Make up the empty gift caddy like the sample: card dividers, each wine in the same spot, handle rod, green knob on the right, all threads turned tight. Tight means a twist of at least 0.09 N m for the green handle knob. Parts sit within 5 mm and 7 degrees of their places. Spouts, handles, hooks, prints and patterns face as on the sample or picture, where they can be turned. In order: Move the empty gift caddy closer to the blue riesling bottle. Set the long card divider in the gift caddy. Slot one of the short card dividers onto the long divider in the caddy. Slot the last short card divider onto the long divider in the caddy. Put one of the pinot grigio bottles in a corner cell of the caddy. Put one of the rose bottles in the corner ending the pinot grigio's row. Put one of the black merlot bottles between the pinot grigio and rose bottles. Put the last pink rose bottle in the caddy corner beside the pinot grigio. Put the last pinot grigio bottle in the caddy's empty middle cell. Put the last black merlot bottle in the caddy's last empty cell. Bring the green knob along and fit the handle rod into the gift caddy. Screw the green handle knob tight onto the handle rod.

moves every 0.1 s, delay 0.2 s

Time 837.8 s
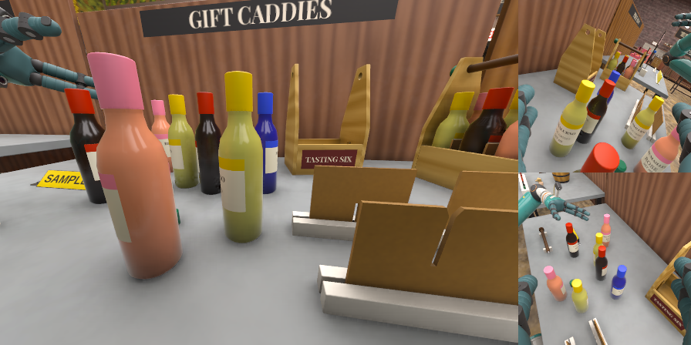C518 R532437297431550553556491582126t500425646i512574647m488574647e620464279 L434484331597507523524463410126t500575645i512426647m488426647e377517253 E504518

hold
R500497500e504495495 L500497500
R500491499e509486488 L500491500e503495502
R500484498501500500500e511477482 L500483499501500500500e505489503
R500478498e510471481 L500476499e504482502
R500472498e508467482 L500471499501500500500e503477503
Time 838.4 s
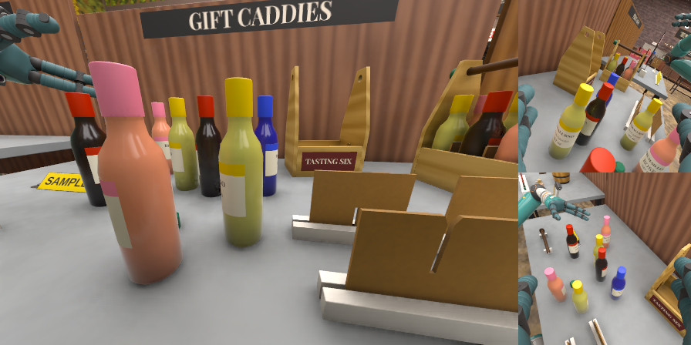C518 R532436296431549553556490582126t500425646i512574647m488574647e623462274 L434483330597507523524463410126t500575645i512426647m488426647e378517253 E504518

R500473498501500500500e506469484 L500473500e503477502
R500478498e505474485 L500477500e503478500
R500478499e504475486 L500478499500500500500e503478499
R500478499e503475486 L500478499e503477499
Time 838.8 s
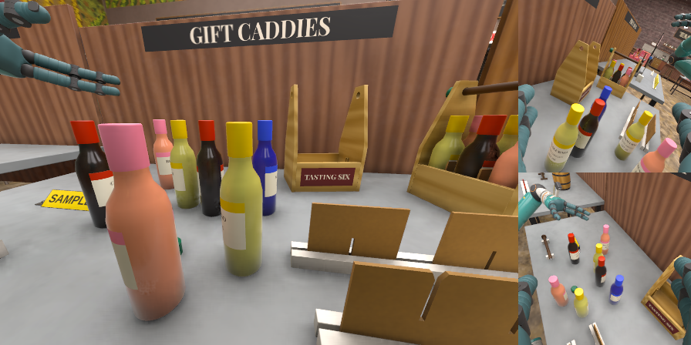C518 R532435293431549554556489582126t500425646i512574647m488574647e626460265 L434481328597506523524464410126t500575645i512426647m488426647e379519252 E504518

R500480499e503477485 L500480500e504477498
R500481499e503478484 L500480500501500500500e504477497
R500481500e502478484 L500481500e504477497
R500482501e501480484 L500483500e504477497
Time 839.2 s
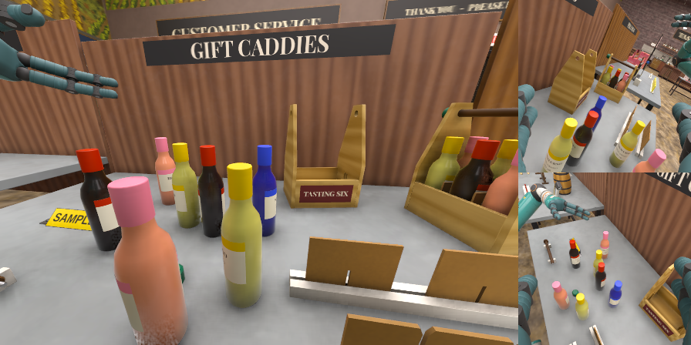C518 R532437292431548554556489582126t500425646i512574647m488574647e627460257 L434483327597506523524465409126t500575645i512426647m488426647e381520251 E504518

R500486502e500482483 L500487501498500500500e505478496
R500493504499500500500e500487482 L500495502e506480495
R501501506498500500500e500496489 L500504502498500501500e504489496
R500504505 L500506502
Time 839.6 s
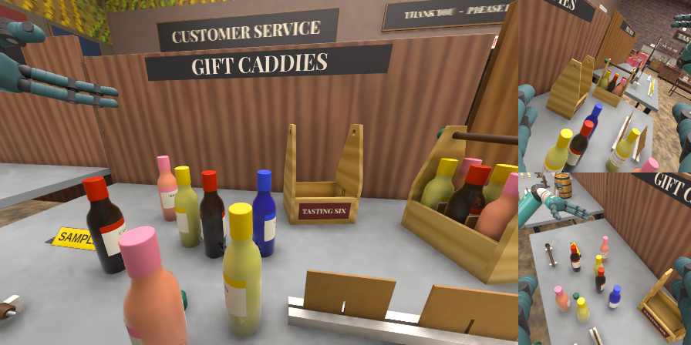C518 R532443292431549554556489582126t500425646i512574647m488574647e627464249 L434490326597506523524464410126t500575645i512426647m488426647e383522248 E504518

R500504503
hold
hold
R500498498500500500500 E499501
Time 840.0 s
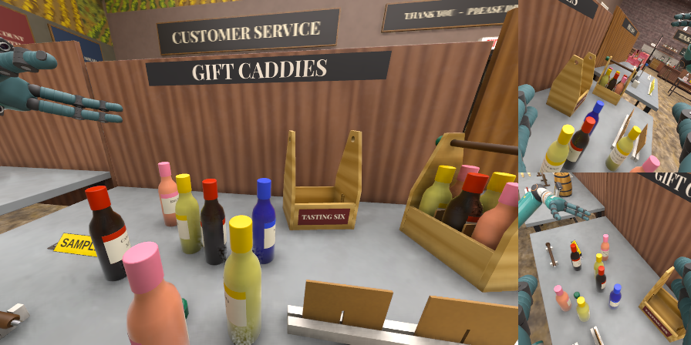C518 R532446293431550553556491582126t500425646i512574647m488574647e627466248 L434493327597507523524463410126t500575645i512426647m488426647e383523248 E504518

E483507
E455519
R500499500 E426531
E410538
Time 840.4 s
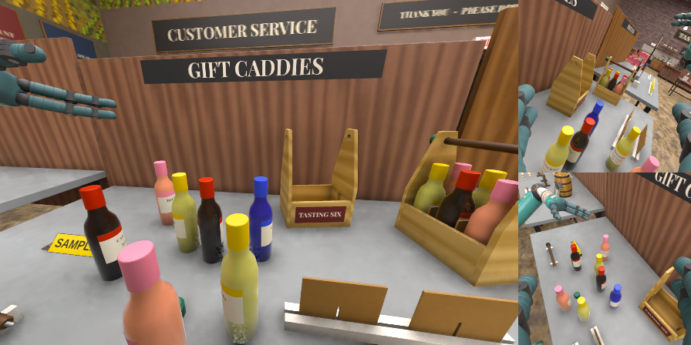C519 R527445295428550548551491586126t500425646i512574647m488574647e625465257 L427492322595507529530463412126t500575645i512426647m488426647e382522240 E501519

E416535
E443524
hold
hold
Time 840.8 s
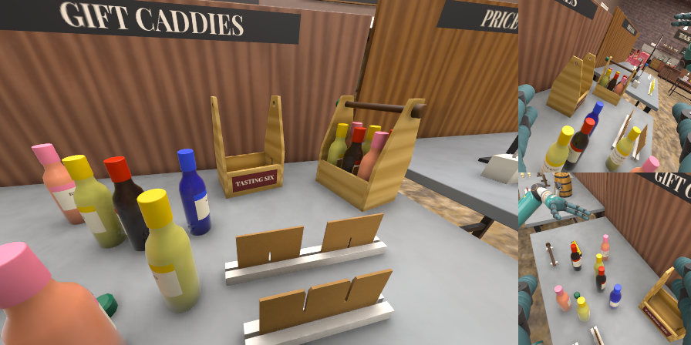C528 R503442300416550520518491598126t500425646i512574647m488574647e608462298 L400489291579507560558463428126t500575645i512426647m488426647e386519198 E480528

hold
hold
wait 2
L500500500500497501500t500497500i500504500m500504500
L501500500501494503500t500488500i500512500m500512500
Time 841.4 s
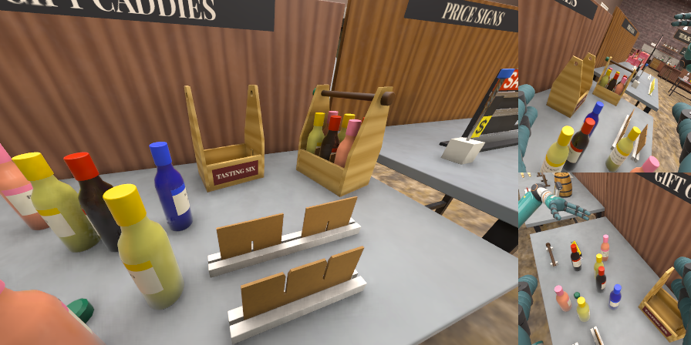C529 R500442300415550517514491599126t500425646i512574647m488574647e606462302 L397489287577507563561463430126t500575645i512426647m488426647e387519194 E478529

L503501503500489506500t500488500i500512500m500512500
L506502510498485507500t500490500i500511500m500511500
L510503521497481507500t500493500i500511500m500511500
L514503531496478507500t500494500i500511500m500511500
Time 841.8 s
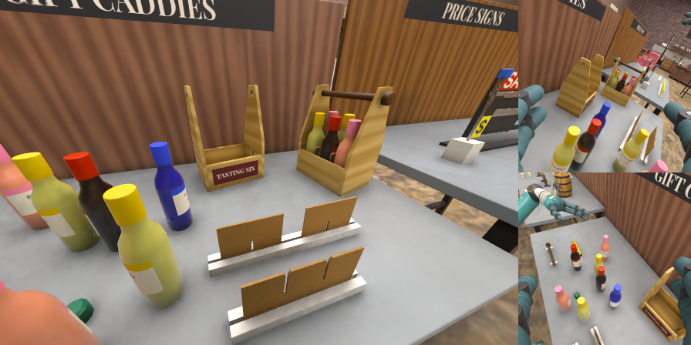C529 R500442300415550517514491599126t500425646i512574647m488574647e606462302 L398489289565513574574468441106t500562646i512439647m488439647e387520188 E478529

L518503539495477507500t500495500i500511500m500511500
L520502545495478507500t500494500i500511500m500511500
L521502546495479506500t500493500i500511500m500511500
L520503546495480505500t500491500i500511500m500511500e498488543
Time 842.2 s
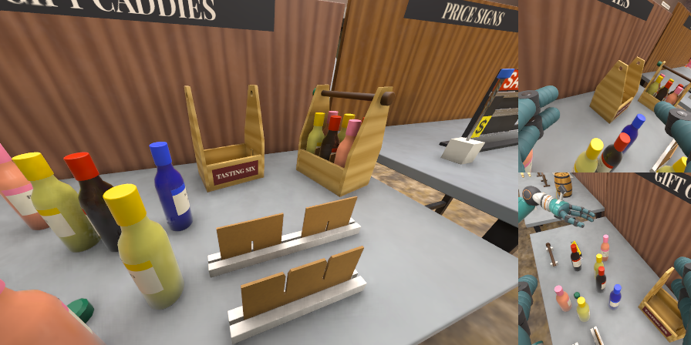C529 R500442300415550517514491599126t500425646i512574647m488574647e606462302 L404491304540524589590473467088t500556646i512451647m488451647e384515190 E478529

L520503547494479504500t500491500i500512500m500512500e509497557
L521502548493478504500t500491500i500512500m500512500e521502569
L524502545493479504500t500491500i500505500m500505500
L529504540493481504500t500491500i500505500m500505500
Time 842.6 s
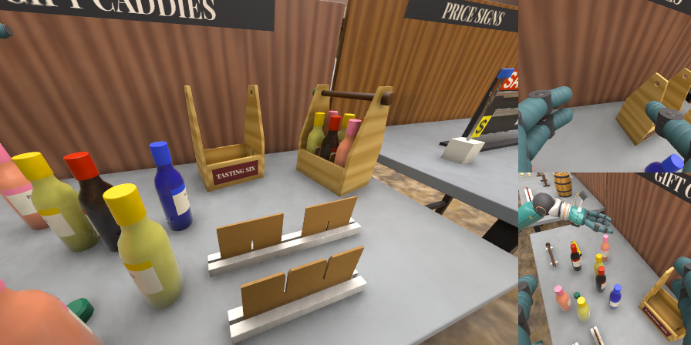C529 R500442300415550517514491599126t500425646i512574647m488574647e606462302 L414493327505535594598479502061t500545646i512467647m488467647e388512213 E478529

L536505532494484503500t500489500
L543506524495487503500t500498499i500503499m500503499e530486548
L548508517495490503500t500488497i500511497m500511497e515465541
L551509513495491503500t500497500i500501500m500501500e511452539
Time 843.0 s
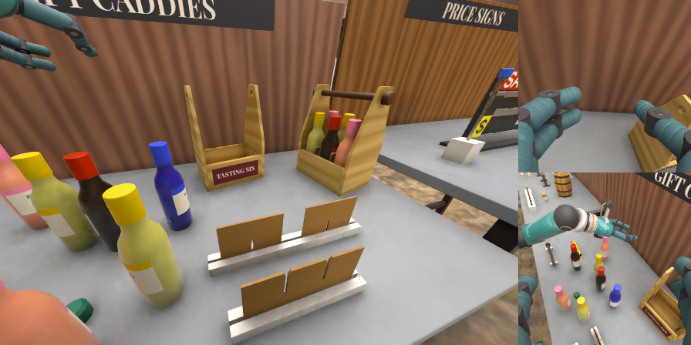C529 R500442300415550517514491599126t500425646i512574647m488574647e606462302 L426495340484542589596485525046t500534646i512471647m488471647e402509238 E478529

L550510511496492502500t500488498i500507499m500507499e522457538
L551509511496492502500t500500501i500496501m500496501e534468537
L548511512495493502500e540471534
L544513513495494501500i500495501m500495501e540470529
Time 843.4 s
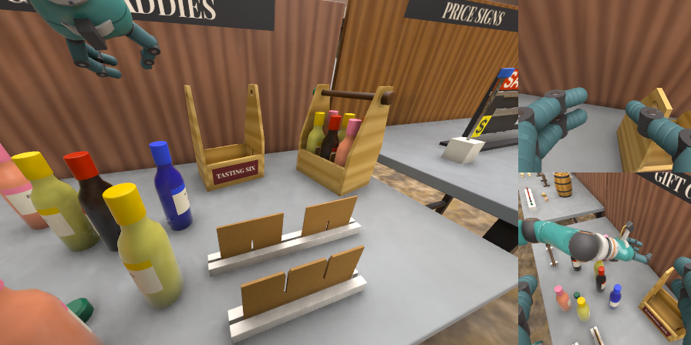C529 R500441300415550517514491599126t500425646i512574647m488574647e606462302 L448499346470546583592491538032t500526644i512477646m488477646e412491255 E478529

L533512514496495501500e535474521
L521514514497497502500e527483514
L509512512498500503500e516489508
L501509509498501503500e506492503
